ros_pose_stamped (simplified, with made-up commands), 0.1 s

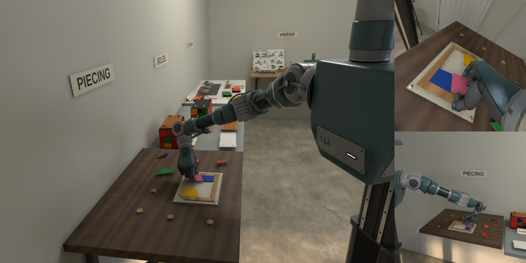R 281 -554 832, -24 9 -97, 34 94 0, 31, tips 16 16 107, 16 79 108, 7 45 67, -10 41 59, -21 40 54. Base. Camera 503 441 1446, -21 -91 -36, -97 24 -4
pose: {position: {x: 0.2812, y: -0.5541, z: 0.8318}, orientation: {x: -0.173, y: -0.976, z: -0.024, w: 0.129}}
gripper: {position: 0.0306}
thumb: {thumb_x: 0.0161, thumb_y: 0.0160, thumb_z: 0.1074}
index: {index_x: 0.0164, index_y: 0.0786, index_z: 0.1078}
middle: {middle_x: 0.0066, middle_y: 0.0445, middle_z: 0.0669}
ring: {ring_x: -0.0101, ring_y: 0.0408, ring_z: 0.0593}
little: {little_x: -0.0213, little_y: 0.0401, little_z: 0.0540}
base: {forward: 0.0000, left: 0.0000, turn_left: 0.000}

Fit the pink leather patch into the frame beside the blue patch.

pose: {position: {x: 0.2809, y: -0.5547, z: 0.8285}, orientation: {x: -0.173, y: -0.976, z: -0.024, w: 0.129}}
gripper: {position: 0.0154}
thumb: {thumb_x: 0.0154, thumb_y: 0.0187, thumb_z: 0.1071}
index: {index_x: 0.0169, index_y: 0.0746, index_z: 0.1069}
middle: {middle_x: 0.0066, middle_y: 0.0445, middle_z: 0.0668}
ring: {ring_x: -0.0104, ring_y: 0.0410, ring_z: 0.0592}
little: {little_x: -0.0207, little_y: 0.0401, little_z: 0.0538}
